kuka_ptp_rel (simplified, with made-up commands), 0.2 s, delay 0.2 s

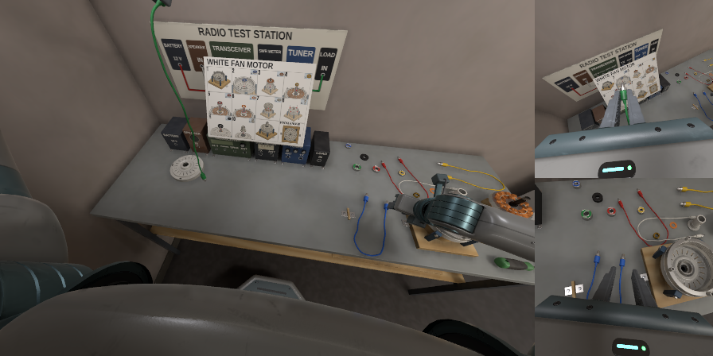R joints 48 75 -75 139 -149 79 89, 480 -404 87, 50 -17 -85, -32 -95 0, 37. L joints 98 55 -41 120 -92 101 42, 563 282 597, 71 -26 -66, -35 -94 0, 15. Torso joints 747. Base. Camera 126 11 663, 58 9 -81, 15 -99 0

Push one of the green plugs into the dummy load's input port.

R: PTP_REL {A1 0.06, A2 0.05, A3 0.04, A4 0.11, A5 0.07, A6 0.09, A7 0.00}
L: PTP_REL {A1 3.31, A2 -4.59, A3 -5.90, A4 -1.47, A5 -2.85, A6 -0.74, A7 4.99}
L: GRIP(0.1)
